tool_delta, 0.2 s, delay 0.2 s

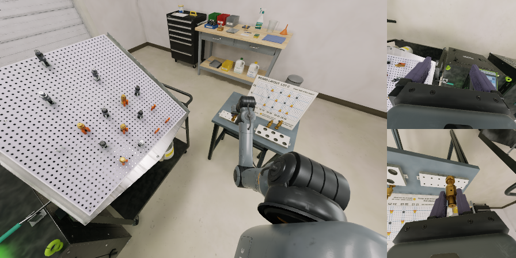R 284 629 609, 5 89 46, -99 -2 15, 26. L -325 272 -187, 0 100 0, -51 0 -86, 94. Base. Head -60 52. Camera 1611, 0 79 61, 100 0 0

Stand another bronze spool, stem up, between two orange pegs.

R521614468485493486474 L500500500500500500500 B500500500 E501500
